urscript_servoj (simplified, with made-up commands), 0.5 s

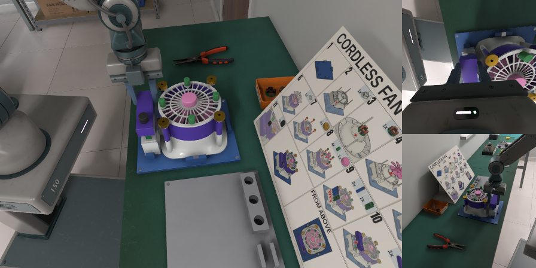R joints 10 6 30 127 -4 48 -80, 399 113 102, 0 0 -100, 98 22 0, 37. Torso joints 366. Camera 605 -335 542, -10 61 -78, 99 10 -5
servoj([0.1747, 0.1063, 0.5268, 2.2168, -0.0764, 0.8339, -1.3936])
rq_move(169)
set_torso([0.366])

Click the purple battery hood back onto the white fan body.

servoj([0.1600, 0.1548, 0.5196, 2.2457, -0.1169, 0.7631, -1.3548])
rq_move(255)
